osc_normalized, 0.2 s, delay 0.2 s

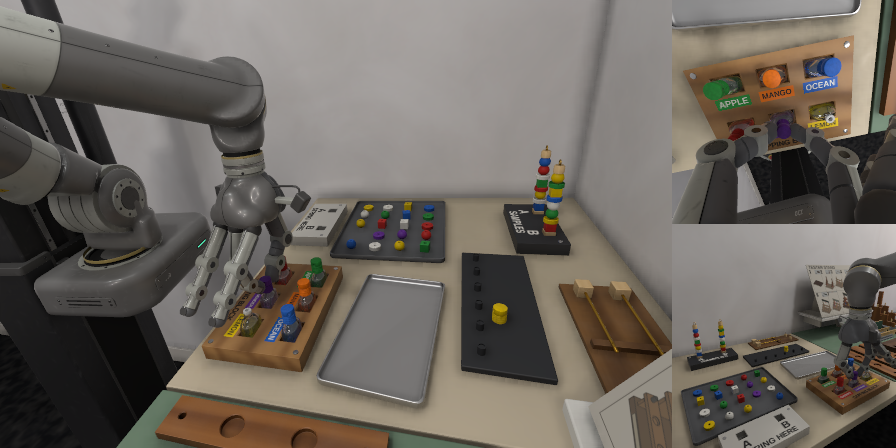R 369 -58 73, -2 -7 -100, -33 -94 7, 12, tips 0 -19 174, 30 126 155, 0 16 177, -30 124 158. Base. Camera 606 -521 391, -20 88 -43, 98 17 -11

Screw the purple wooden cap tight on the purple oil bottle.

[0.000, 0.000, 0.005, 0.000, 0.000, 0.000, 0.77, 0.000, -0.018, 0.002, 0.000, 0.000, 0.000, 0.000, 0.025, 0.004, 0.000, 0.007, -0.002, 0.000, 0.000, 0.000]
